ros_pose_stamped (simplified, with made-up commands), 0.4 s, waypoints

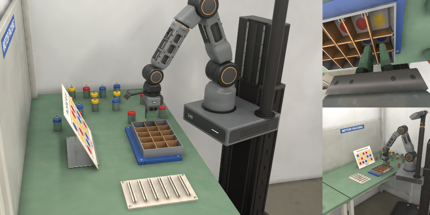R 390 -52 87, 3 -1 -100, -32 -95 0, 18. Base. Camera 1177 1202 770, -51 -76 -40, -84 54 3
pose: {position: {x: 0.3903, y: -0.0524, z: 0.0873}, orientation: {x: 0.986, y: -0.164, z: 0.016, w: 0.002}}
gripper: {position: 0.0177}
base: {forward: 0.0000, left: 0.0000, turn_left: 0.000}

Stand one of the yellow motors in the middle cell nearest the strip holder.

pose: {position: {x: 0.4112, y: -0.1386, z: 0.1200}, orientation: {x: 0.980, y: -0.180, z: 0.087, w: 0.020}}
